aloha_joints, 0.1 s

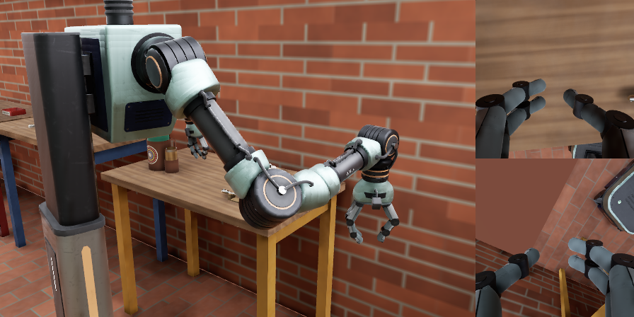R joints 11 39 96 41 -104 -132, 465 -429 144, 3 3 -100, -73 69 0, 33, tips 0 -27 144, 12 24 146, -12 24 146. L joints 13 39 88 37 -88 95, 525 472 130, 23 3 -97, 12 -99 0, 20, tips 0 19 145, 12 -19 147, -12 -18 147. Torso joints 766. Base. Camera -331 -1027 623, 55 79 -28, 82 -57 -1
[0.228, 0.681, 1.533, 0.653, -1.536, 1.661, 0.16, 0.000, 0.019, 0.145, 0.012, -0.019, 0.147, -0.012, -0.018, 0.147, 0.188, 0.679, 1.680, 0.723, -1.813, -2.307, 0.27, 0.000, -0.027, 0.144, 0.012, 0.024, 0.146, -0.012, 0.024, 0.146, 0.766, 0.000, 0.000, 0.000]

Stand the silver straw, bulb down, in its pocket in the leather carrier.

[0.256, 0.609, 1.546, 0.616, -1.598, 1.517, 0.16, 0.000, 0.020, 0.146, 0.012, -0.018, 0.146, -0.012, -0.018, 0.146, 0.240, 0.644, 1.574, 0.660, -1.794, -2.406, 0.31, 0.000, -0.030, 0.145, 0.012, 0.028, 0.146, -0.012, 0.028, 0.146, 0.766, 0.000, 0.000, 0.000]
